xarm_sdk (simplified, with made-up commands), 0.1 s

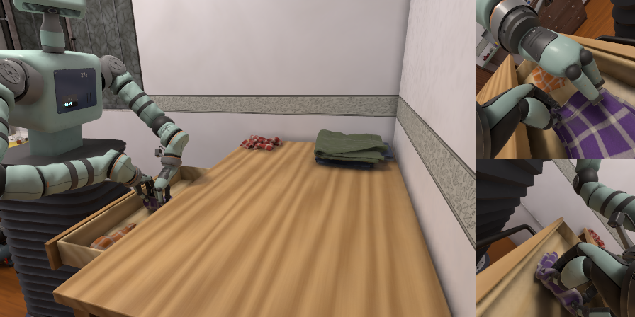R 343 -64 736, 3 15 -99, 15 98 15, 0, tips 9 37 102, 14 48 104, 3 50 104. L 416 -75 735, 2 15 -99, 14 98 15, 0, tips 8 -40 102, 17 -47 104, 3 -52 105. Base. Camera 843 -876 1160, -22 93 -31, 98 21 -4
right.set_servo_cartesian([343.4, -64.2, 736.2, 171.2, 0.3, 171.4])
right.set_gripper_position(0)
right.move_thumb(8.9, 36.9, 102.1)
right.move_index(14.1, 47.7, 103.8)
right.move_middle(2.5, 49.8, 104.5)
left.set_servo_cartesian([416.0, -75.3, 735.3, 171.2, 0.1, 171.6])
left.set_gripper_position(0)
left.move_thumb(8.3, -39.7, 101.9)
left.move_index(17.4, -46.7, 104.4)
left.move_middle(2.9, -51.7, 105.4)
base.move(0.0, 0.0, 0.0)

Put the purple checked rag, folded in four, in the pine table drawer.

right.set_servo_cartesian([341.2, -80.0, 724.2, 170.0, 0.1, 171.5])
right.move_thumb(16.5, 60.7, 88.9)
right.move_index(16.9, 32.1, 96.7)
right.move_middle(3.7, 41.3, 100.8)
left.set_servo_cartesian([414.4, -90.9, 724.6, 170.1, 0.0, 171.6])
left.move_thumb(16.5, -63.1, 88.8)
left.move_index(16.6, -28.7, 95.3)
left.move_middle(4.2, -40.3, 100.7)
